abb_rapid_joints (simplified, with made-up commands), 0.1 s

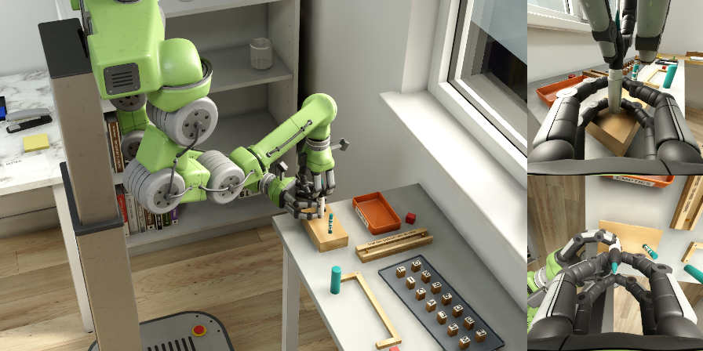R joints -19 -29 87 50 128 137 -133, 441 -74 129, 0 0 -100, 17 -99 0, 11, tips 19 -14 146, 18 13 146, -18 5 145, -18 -5 145. L joints -15 -17 8 81 123 -50 -13, 457 -68 67, 58 -82 0, -82 -58 0, 12, tips 18 14 145, 18 -14 146, -18 -15 146, -18 14 145. Torso joints 723. Base. Camera -183 -1490 1382, 25 75 -61, 95 -33 -1
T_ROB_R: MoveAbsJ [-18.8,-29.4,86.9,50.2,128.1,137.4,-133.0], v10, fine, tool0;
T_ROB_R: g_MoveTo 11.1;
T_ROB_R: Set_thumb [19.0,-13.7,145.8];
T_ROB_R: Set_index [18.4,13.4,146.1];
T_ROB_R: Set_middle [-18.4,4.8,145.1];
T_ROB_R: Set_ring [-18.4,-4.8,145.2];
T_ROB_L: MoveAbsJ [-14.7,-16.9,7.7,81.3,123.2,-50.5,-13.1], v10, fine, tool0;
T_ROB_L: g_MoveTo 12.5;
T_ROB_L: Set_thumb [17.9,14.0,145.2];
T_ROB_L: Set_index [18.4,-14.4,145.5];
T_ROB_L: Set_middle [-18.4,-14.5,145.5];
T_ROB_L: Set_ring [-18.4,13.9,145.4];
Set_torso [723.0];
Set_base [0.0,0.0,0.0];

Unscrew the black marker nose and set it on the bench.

T_ROB_R: MoveAbsJ [-17.6,-29.2,87.6,48.5,129.0,136.3,-160.9], v80, fine, tool0;
T_ROB_R: g_MoveTo 0.0;
T_ROB_R: Set_thumb [18.0,4.3,137.8];
T_ROB_R: Set_index [19.4,-13.6,133.1];
T_ROB_R: Set_middle [-18.4,-19.2,131.1];
T_ROB_R: Set_ring [-18.4,19.2,131.2];
T_ROB_L: MoveAbsJ [-14.7,-16.6,7.4,80.8,123.6,-50.7,-13.7], v20, fine, tool0;
T_ROB_L: g_MoveTo 0.4;
T_ROB_L: Set_thumb [17.8,-14.9,128.2];
T_ROB_L: Set_index [19.4,26.6,118.5];
T_ROB_L: Set_middle [-17.4,26.5,118.6];
T_ROB_L: Set_ring [-17.4,-28.0,114.5];
Set_torso [725.1];
